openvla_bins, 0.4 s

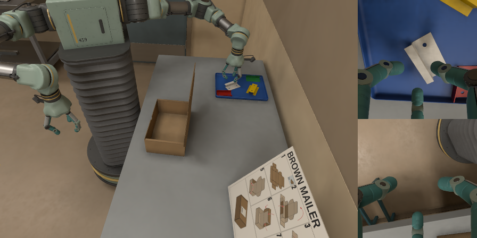R -440 30 894, 0 70 71, 76 -46 46, 64, tips 0 -40 147, 34 20 146, -34 20 147. L 298 -237 1274, 0 69 72, 47 64 -61, 43, tips 0 29 147, 25 -15 147, -26 -15 147. Base. Camera 802, 0 -70 -72

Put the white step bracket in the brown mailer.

128 128 128 128 128 128 114 128 128 128 128 128 128 128 128 128 128 140 141 128 128 128 77 128 128 128 128 128 128 128 128 128 128 128 128
